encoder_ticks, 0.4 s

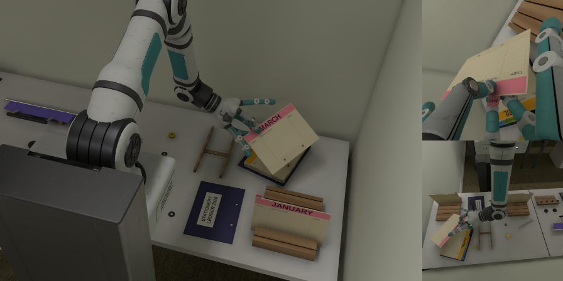R joints 1 60 101 -81 62 1, 563 -229 178, 1 -88 -48, 39 45 -80, 0, tips 0 -4 145, 95 -31 143, 5 7 147, -5 7 147, -98 -32 141. Torso joints 836. Base. Camera -487 -351 1135, 70 18 -69, 27 -96 2
2061,2727,3193,1122,2755,2060,0,0,-4,145,95,-31,143,5,7,147,-5,7,147,-98,-32,141,836,0,0,2048

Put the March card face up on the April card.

2026,2841,3105,1046,2818,1967,31,0,24,120,100,-33,140,-14,-18,122,13,-18,122,-92,-30,144,836,0,0,2048
